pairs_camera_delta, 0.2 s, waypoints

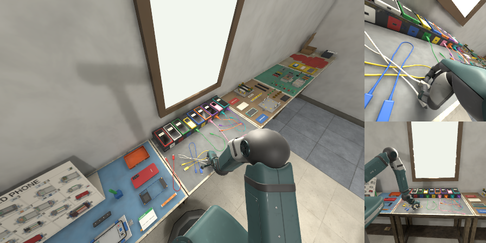R 177 273 846, -12 62 77, 16 -75 64, 0, tips 17 36 105, 20 55 108, 6 43 66. Base. Head 52 50. Camera 825, 0 -64 -77

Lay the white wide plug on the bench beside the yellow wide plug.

position x=-1 y=-7 z=-11 rotation rx=+1.0 ry=+0.3 rz=+1.1 grip=+1 thumb thumb_x=+2 thumb_y=+15 thumb_z=-7 index index_x=+2 index_y=-14 index_z=-9 middle middle_x=+0 middle_y=+0 middle_z=-2 | base forward=+0 left=+0 turn_left=+0.0
